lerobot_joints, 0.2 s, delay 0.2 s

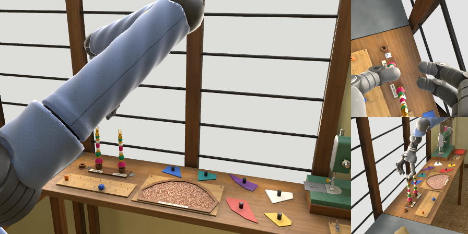R joints 129 29 -123 108 -51 14 -167, 818 -64 1025, 29 22 -93, 90 -41 18, 28, tips 0 -27 161, 15 23 160, -15 24 161. Torso joints 572. Camera -345 -691 1493, 91 24 -33, 25 -97 1
{"j1.pos": 128.8, "j2.pos": 29.4, "j3.pos": -123.3, "j4.pos": 107.9, "j5.pos": -50.8, "j6.pos": 13.7, "j7.pos": -167.2, "grip.pos": 18, "thumb_x.pos": 0.0, "thumb_y.pos": -27.2, "thumb_z.pos": 160.6, "index_x.pos": 15.2, "index_y.pos": 23.1, "index_z.pos": 160.3, "middle_x.pos": -15.2, "middle_y.pos": 23.5, "middle_z.pos": 160.6, "t1.pos": 571.8}

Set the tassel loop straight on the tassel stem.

{"j1.pos": 129.9, "j2.pos": 28.8, "j3.pos": -122.7, "j4.pos": 111.0, "j5.pos": -50.8, "j6.pos": 12.9, "j7.pos": -163.8, "grip.pos": 17, "thumb_x.pos": 0.0, "thumb_y.pos": -25.0, "thumb_z.pos": 158.5, "index_x.pos": 15.2, "index_y.pos": 22.8, "index_z.pos": 160.0, "middle_x.pos": -15.2, "middle_y.pos": 23.6, "middle_z.pos": 160.5, "t1.pos": 572.4}
